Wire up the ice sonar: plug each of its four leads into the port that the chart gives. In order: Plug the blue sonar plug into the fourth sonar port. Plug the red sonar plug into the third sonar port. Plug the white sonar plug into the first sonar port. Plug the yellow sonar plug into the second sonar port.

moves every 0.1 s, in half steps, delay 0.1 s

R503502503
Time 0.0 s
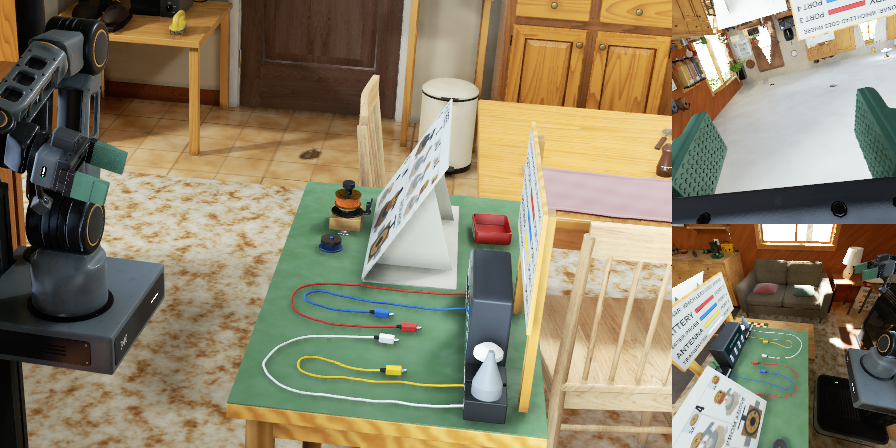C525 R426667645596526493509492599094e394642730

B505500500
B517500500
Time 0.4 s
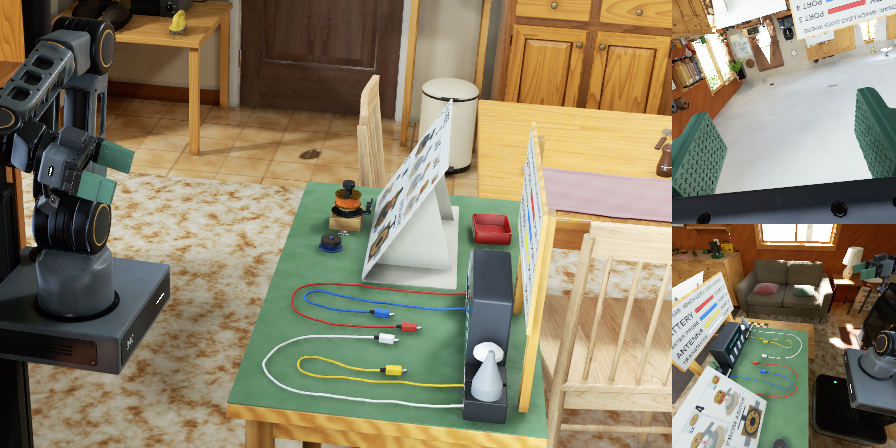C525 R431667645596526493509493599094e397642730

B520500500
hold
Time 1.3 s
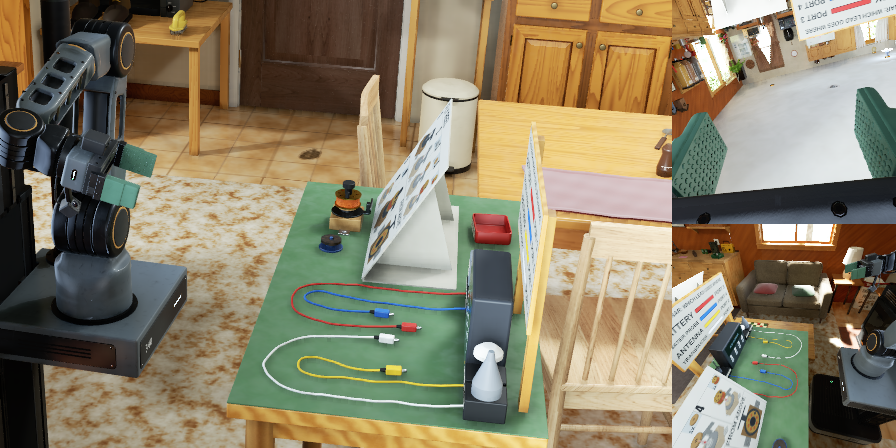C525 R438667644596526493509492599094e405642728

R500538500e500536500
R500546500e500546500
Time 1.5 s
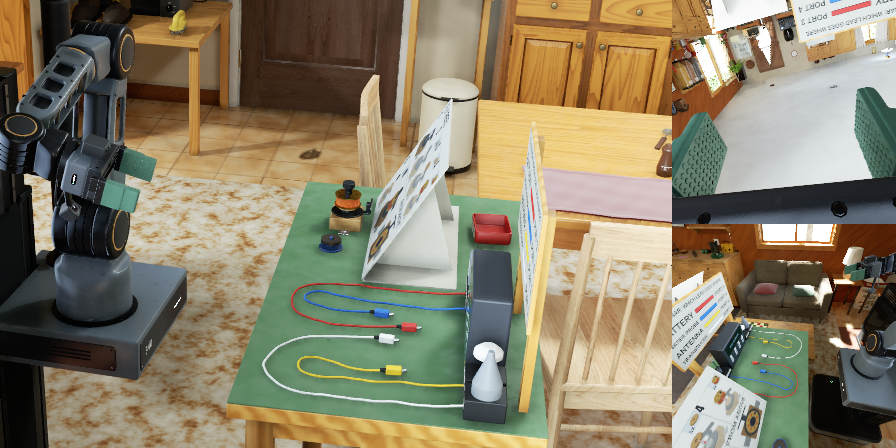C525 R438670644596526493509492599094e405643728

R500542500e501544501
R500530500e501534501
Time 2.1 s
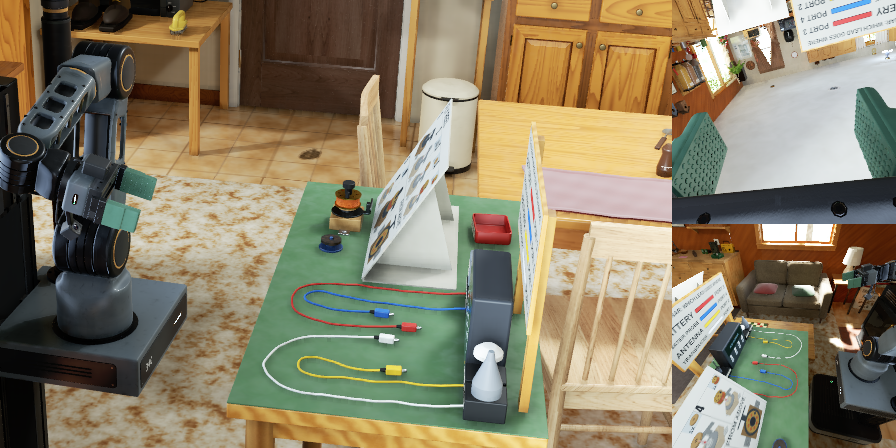C525 R438677644596526493509492599094e405652728

hold
R501504499
R506508500500498503500
R511516503498494507500
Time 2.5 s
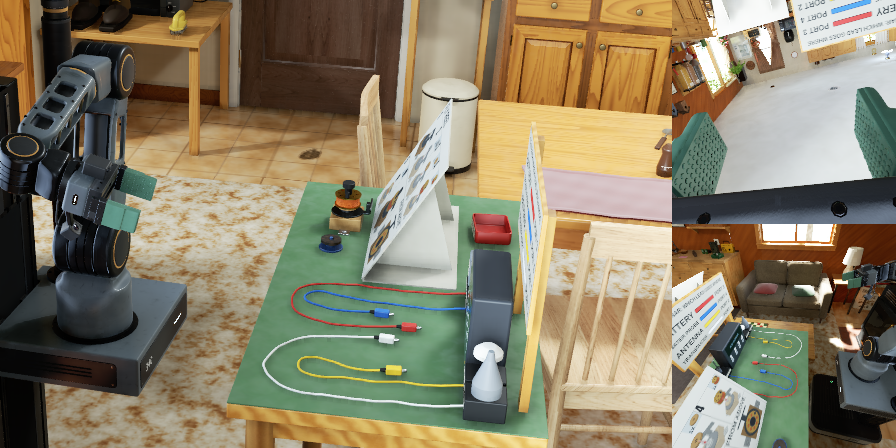C525 R438677644596526493509492599094e405652728

R520522506495490510500
R527530508493486513500
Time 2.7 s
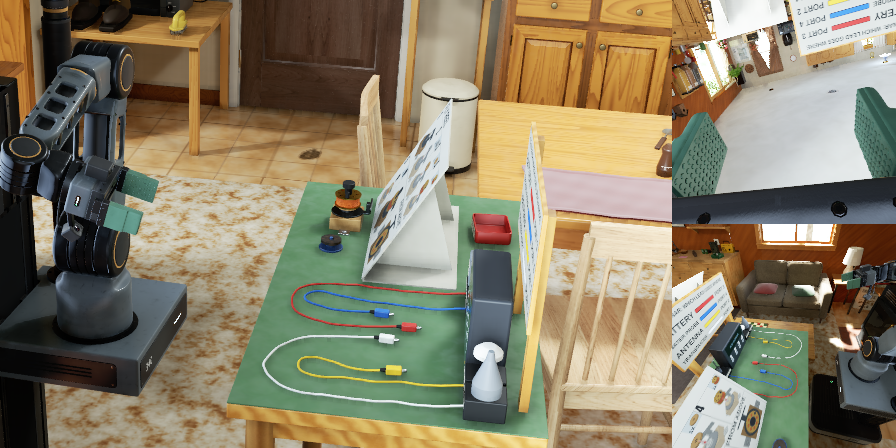C525 R439679644596529495507493599094e405652728

R532538511491482517500
R538544514490478521500
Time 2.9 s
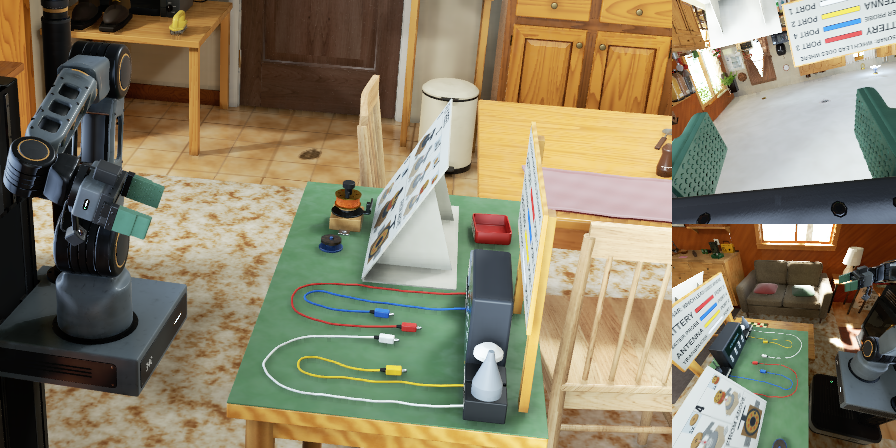C525 R442681645594533499503496600094e404652727

R543550520487474524500
R546554522482468525500
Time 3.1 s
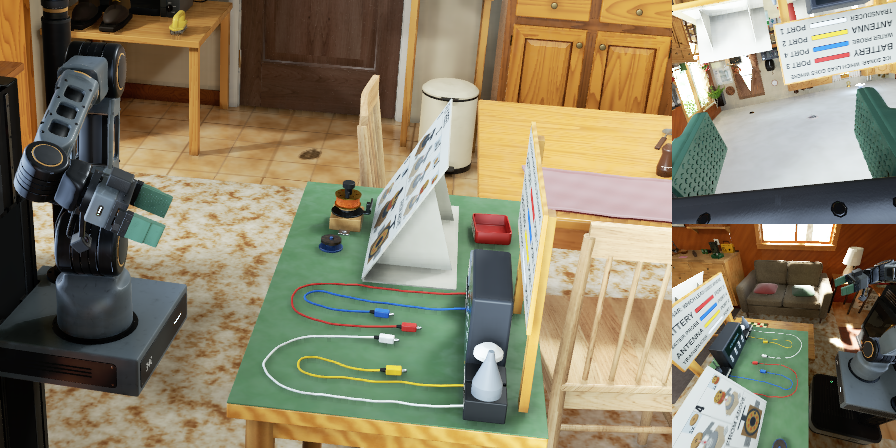C525 R446686646592540505495499600094e402651726

R547560527479464528500
R549562531475460529500
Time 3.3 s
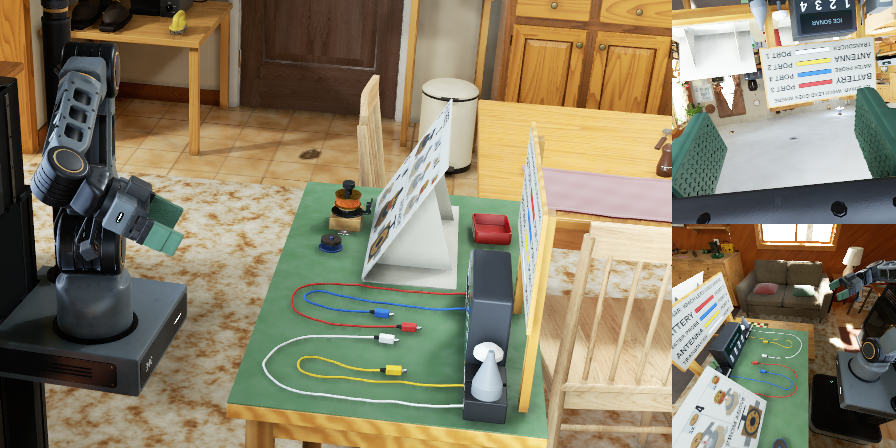C525 R451691649587548512484505599094e400651724

R549564537469454529500
R550566538465450527500
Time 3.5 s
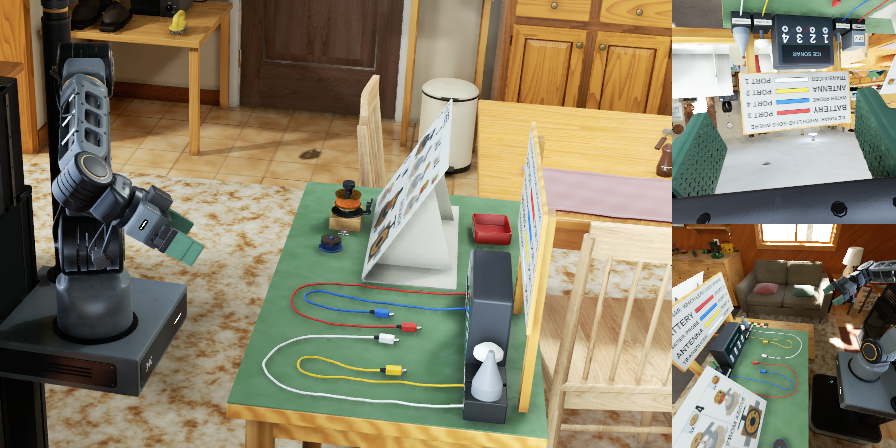C525 R456698652579559519469510594094e399650722

R550566541464446526500
R550564544460440524500
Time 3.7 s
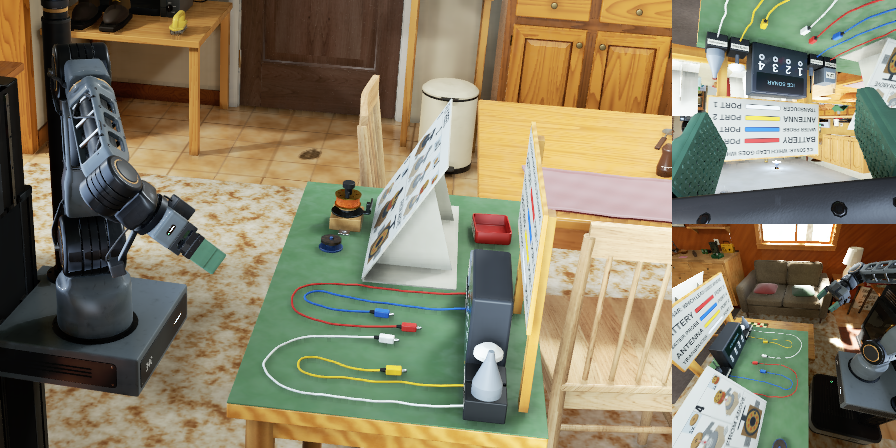C525 R461704656568569525451518585094e397650719

R550560547457436521500
R548556548456432517500
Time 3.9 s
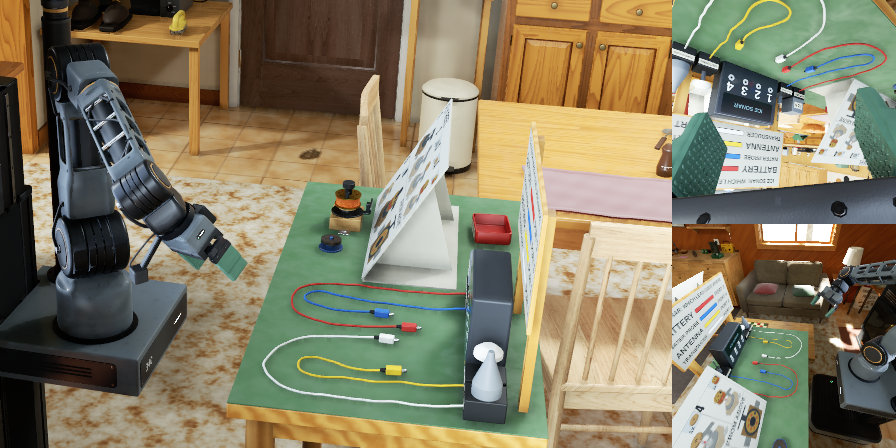C525 R466711661555579528432523569094e397650716

R550552549454430513500
R552548552454426510500
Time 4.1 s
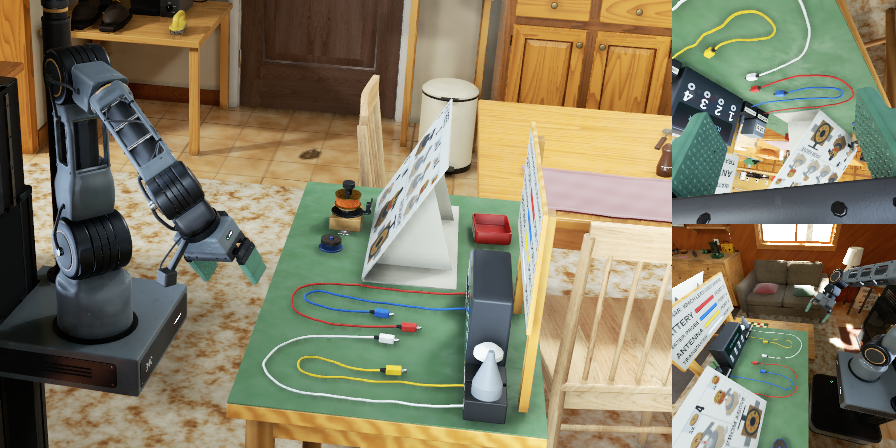C525 R471717665543586526416528546094e398649713

R555544555455424507500
R555538558455424504500
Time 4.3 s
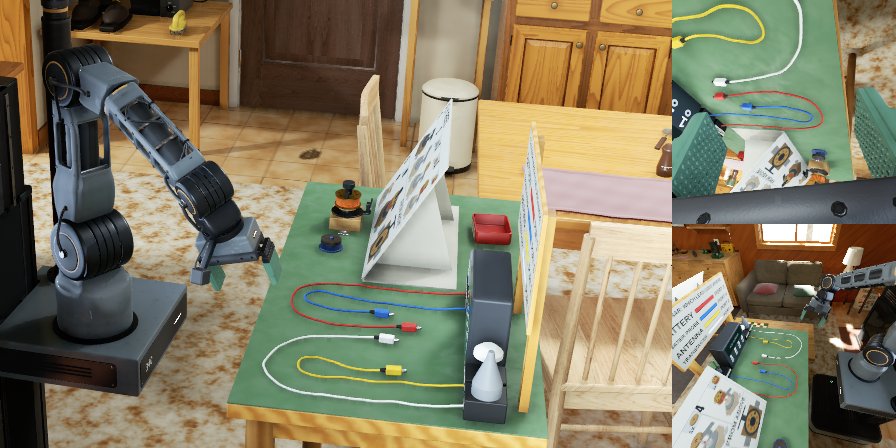C525 R476722671533592522406529517094e399649710

R555532561458426499500
R555526564460426496500
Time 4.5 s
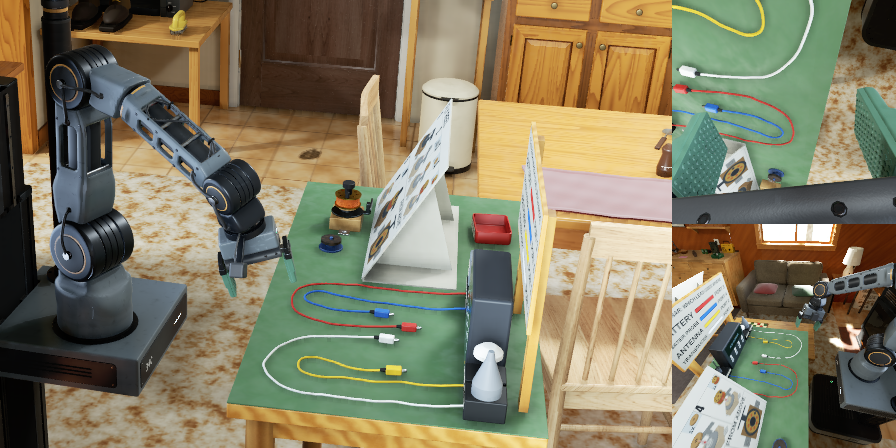C525 R482726677526596514405527485094e401649708

R552522567462428495500
R550518571466430493500
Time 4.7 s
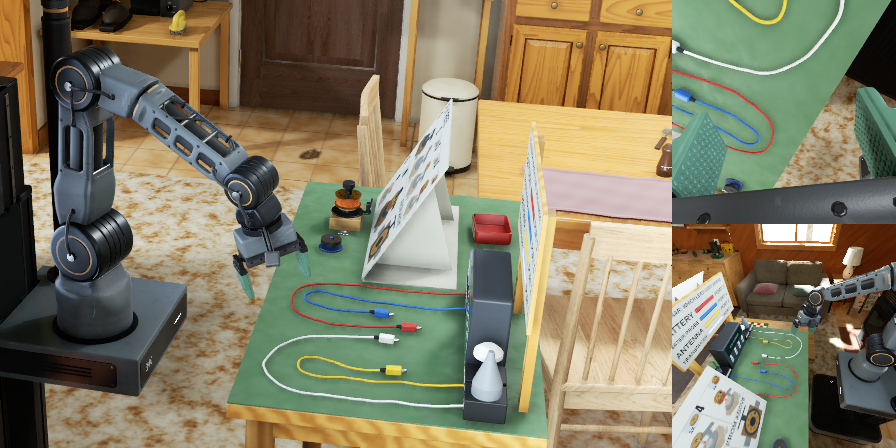C525 R488729683524597506413524457094e404649708

R545514573471436492500
R539512570473440492500
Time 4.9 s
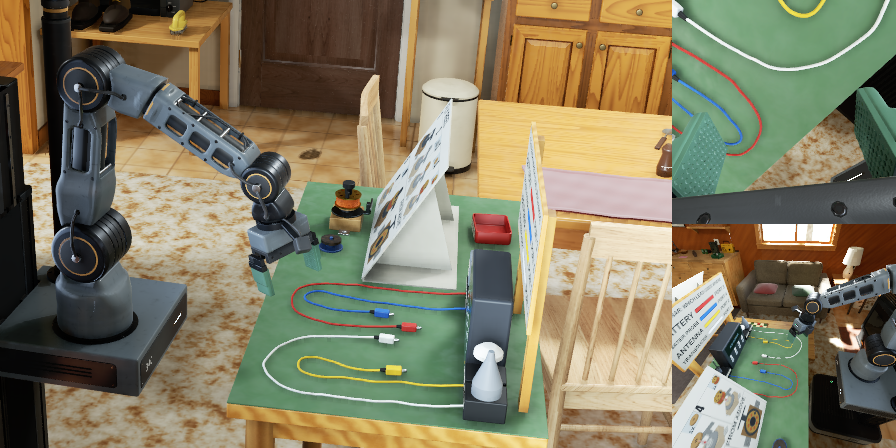C525 R493731691525597500428518433094e406649707

R534510567476446492500
R529508563480452491500
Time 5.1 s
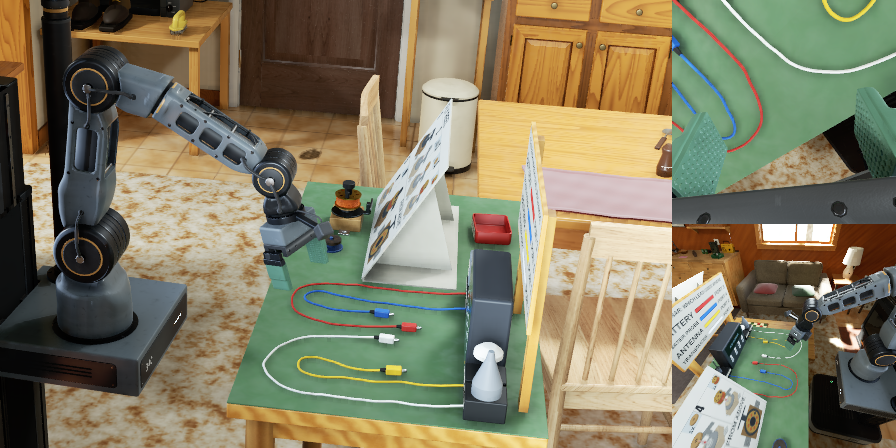C525 R497732698528596496445512417094e408649708

R523506556485460493500
R516506549486466494500
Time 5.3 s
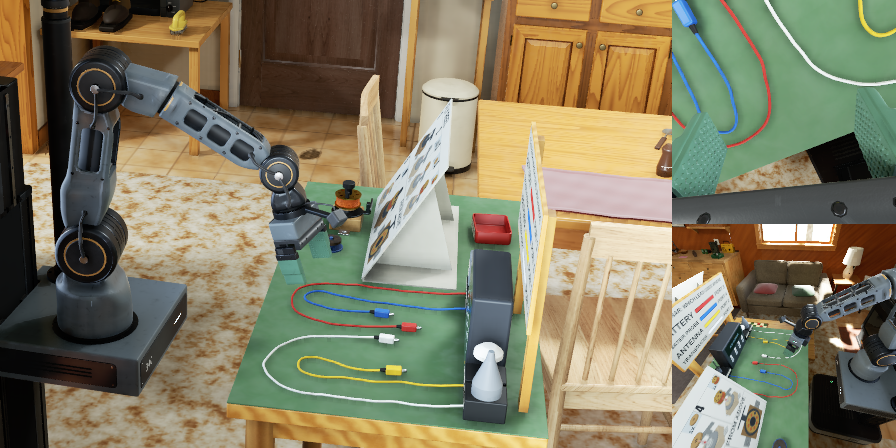C525 R501732705532595494462507408094e409650708

R512506536490474495500
R508504526494484497500
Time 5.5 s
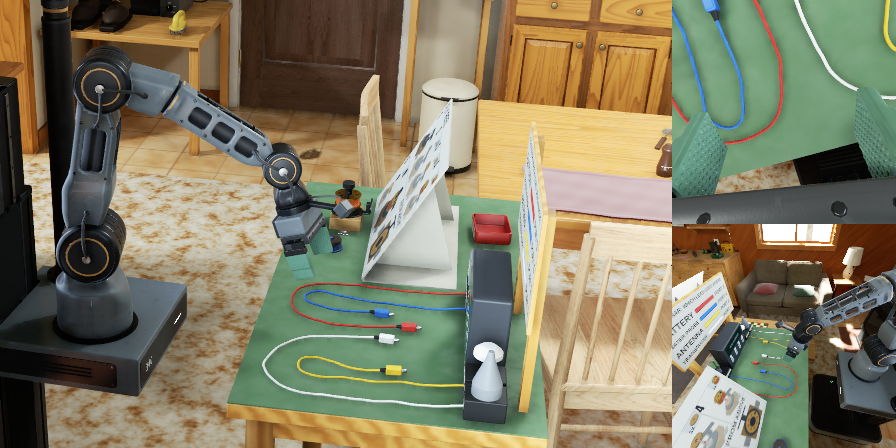C525 R502733710535593493474502403094e410650709

R504502513499492499500
R501502504
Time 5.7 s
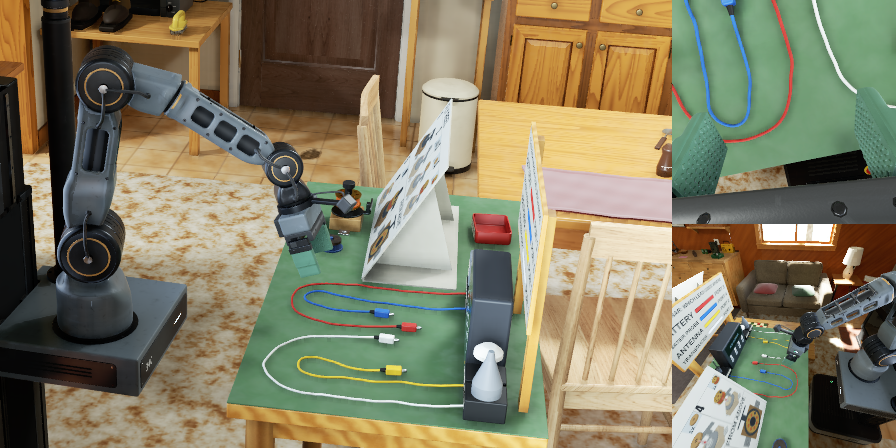C525 R503733713536593493481500402094e411650709

hold
hold
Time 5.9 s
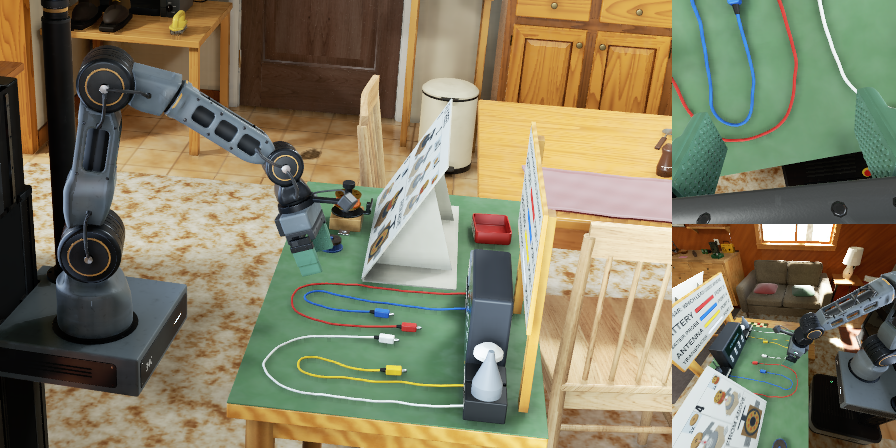C525 R503733713537593493482500402094e411650709

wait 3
R500504500
hold
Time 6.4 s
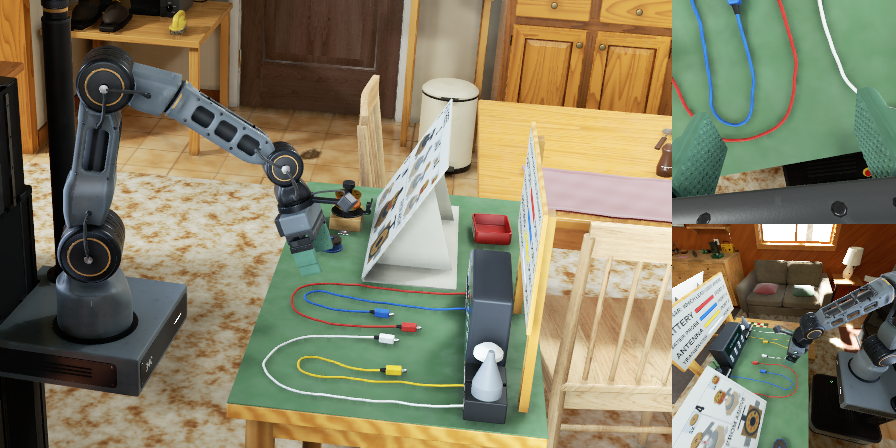C525 R503733713537593493482500402094e411650709

hold
hold
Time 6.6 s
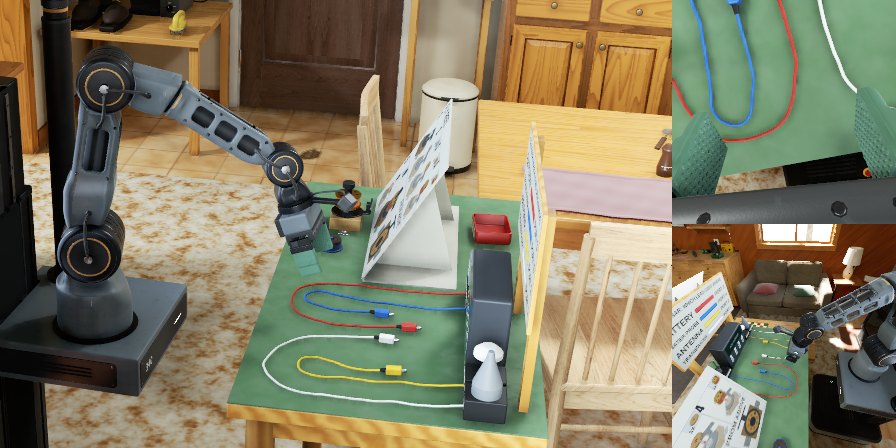C525 R503733713537593493482500402094e411650709

R508510500499500499460
R520518503499500499460
R538534511500500497460
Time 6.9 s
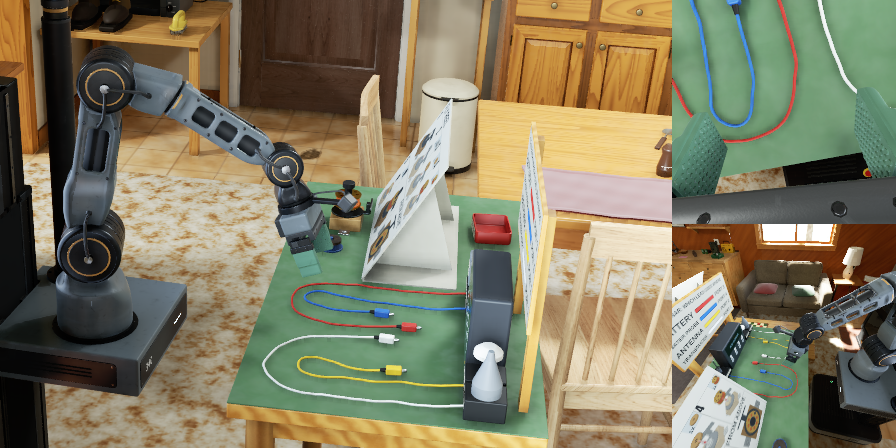C525 R504734713537593493482500402094e412650709

R553546516
R567558519500498497460
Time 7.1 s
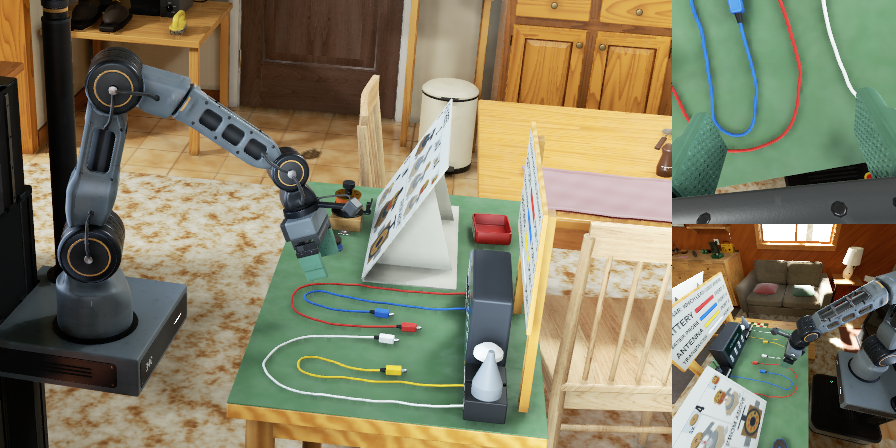C525 R507737714538592493482500402090e416651710

R576564519500498494460
R572562518500500494460
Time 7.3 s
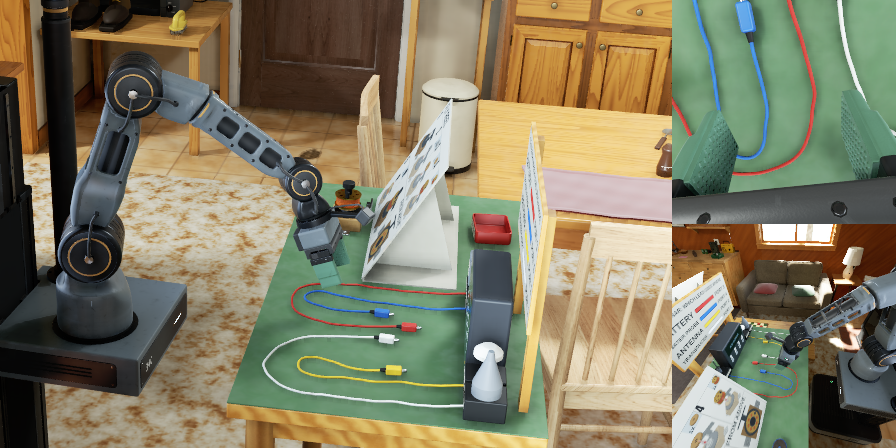C525 R514742716538592493482500402072e425653711

R562554516500500494463
R545538513
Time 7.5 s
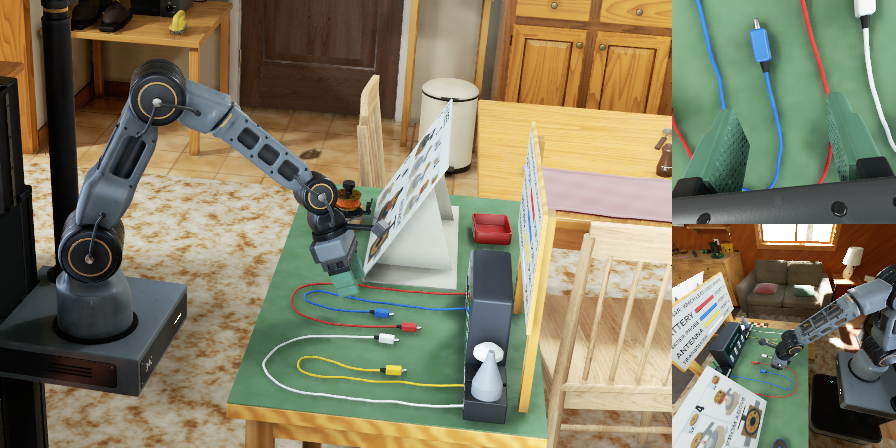C525 R522749718540591493482500402054e434656713

R528524506
R514512503
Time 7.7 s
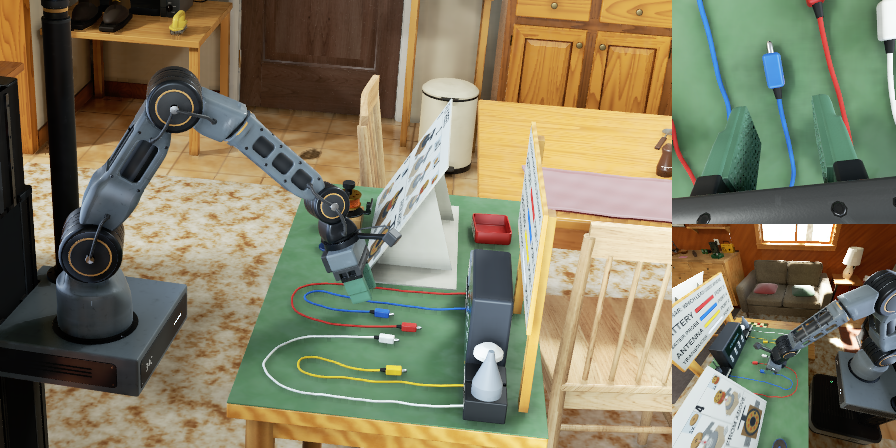C525 R527753719541591493482500402036e440659714

hold
hold
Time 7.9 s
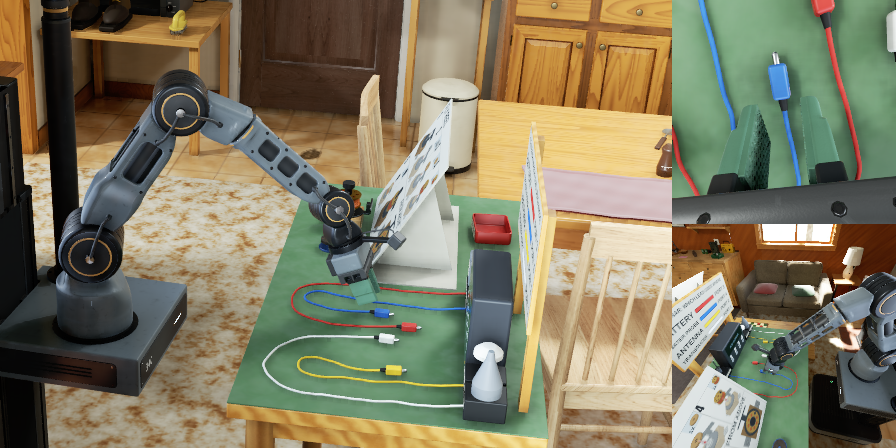C525 R529754720541591493482500402026e442660714

hold
R507508499
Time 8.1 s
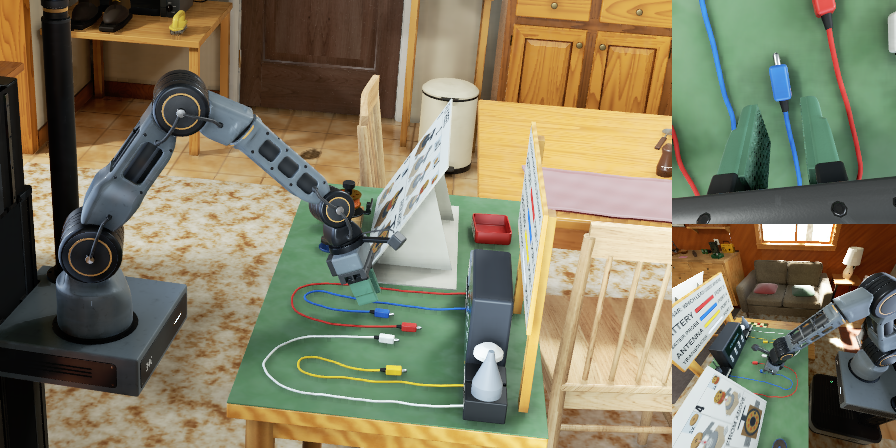C525 R529754720541591493482501402026e442660714

R517516498
R520524498
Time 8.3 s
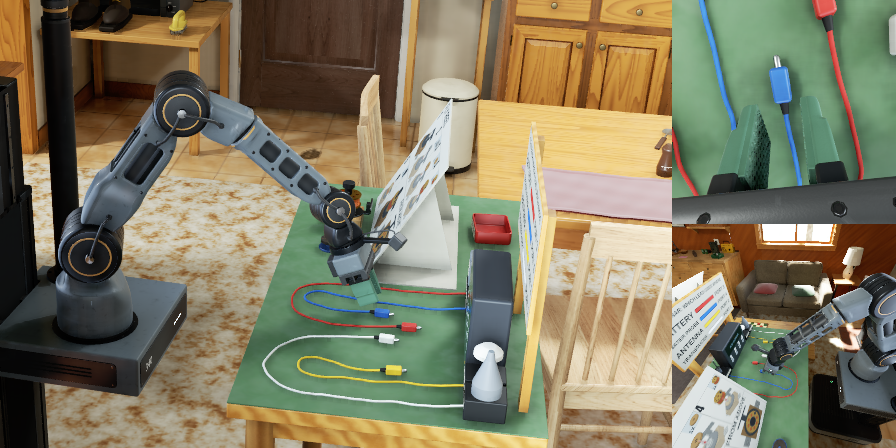C525 R530755720541591493482501402026e442661714

R514526498
R510526499
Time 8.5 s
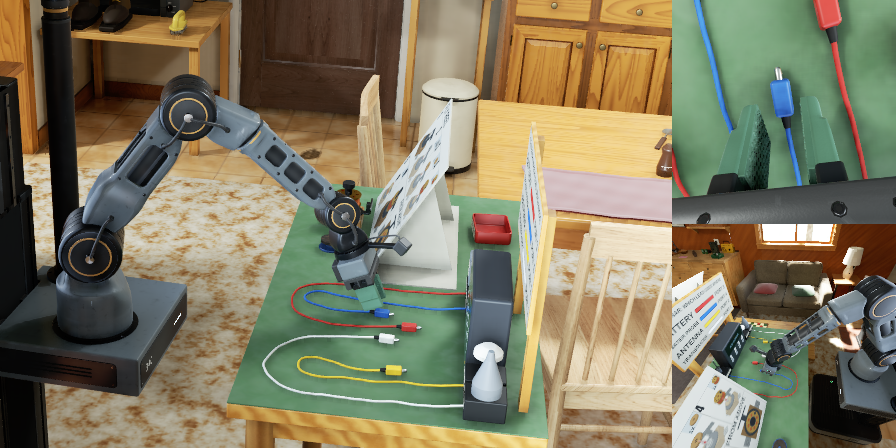C525 R532757719541591493482500402026e445662714

R506522500
R501514499
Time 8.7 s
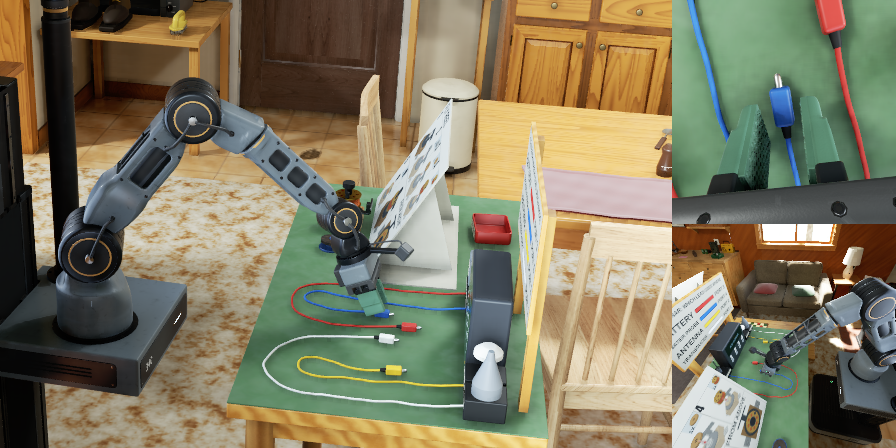C525 R533760719541591493482501402026e447664714

hold
hold
